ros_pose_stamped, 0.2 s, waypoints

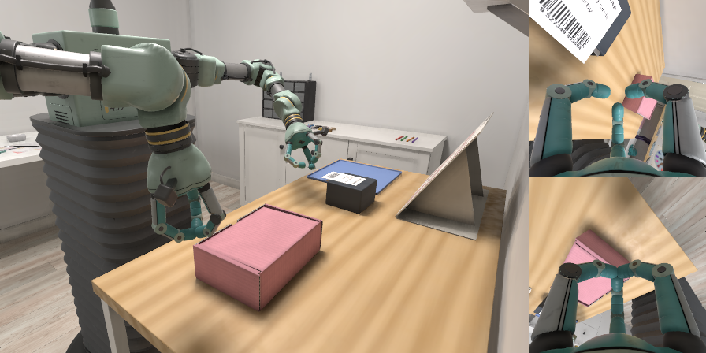R 516 -165 142, 8 14 -99, -98 -19 -11, 0, tips 0 -9 133, 6 3 133, -6 3 134. L 446 338 119, 64 -43 -64, 70 -3 71, 24, tips 0 20 133, 17 -10 133, -17 -10 133. Base. Camera 862 -453 396, -56 76 -33, 80 60 1
right_pose: {position: {x: 0.5163, y: -0.1655, z: 0.1422}, orientation: {x: -0.771, y: 0.632, z: 0.015, w: 0.082}}
right_gripper: {position: 0.0000}
right_thumb: {thumb_x: 0.0000, thumb_y: -0.0088, thumb_z: 0.1328}
right_index: {index_x: 0.0065, index_y: 0.0032, index_z: 0.1332}
right_middle: {middle_x: -0.0059, middle_y: 0.0025, middle_z: 0.1336}
left_pose: {position: {x: 0.4462, y: 0.3384, z: 0.1190}, orientation: {x: 0.707, y: 0.568, z: 0.125, w: 0.404}}
left_gripper: {position: 0.0239}
left_thumb: {thumb_x: 0.0000, thumb_y: 0.0200, thumb_z: 0.1328}
left_index: {index_x: 0.0174, index_y: -0.0100, index_z: 0.1327}
left_middle: {middle_x: -0.0172, middle_y: -0.0098, middle_z: 0.1326}
base: {forward: 0.0000, left: 0.0000, turn_left: 0.000}

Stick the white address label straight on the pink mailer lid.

right_pose: {position: {x: 0.5162, y: -0.1656, z: 0.1422}, orientation: {x: -0.771, y: 0.632, z: 0.014, w: 0.082}}
right_thumb: {thumb_x: 0.0000, thumb_y: -0.0057, thumb_z: 0.1313}
right_index: {index_x: 0.0018, index_y: 0.0007, index_z: 0.1300}
right_middle: {middle_x: -0.0017, middle_y: -0.0002, middle_z: 0.1299}
left_pose: {position: {x: 0.4489, y: 0.3726, z: 0.1139}, orientation: {x: 0.687, y: 0.542, z: 0.169, w: 0.455}}
left_gripper: {position: 0.0236}
left_thumb: {thumb_x: 0.0000, thumb_y: 0.0199, thumb_z: 0.1328}
left_index: {index_x: 0.0176, index_y: -0.0102, index_z: 0.1329}
left_middle: {middle_x: -0.0168, middle_y: -0.0102, middle_z: 0.1328}
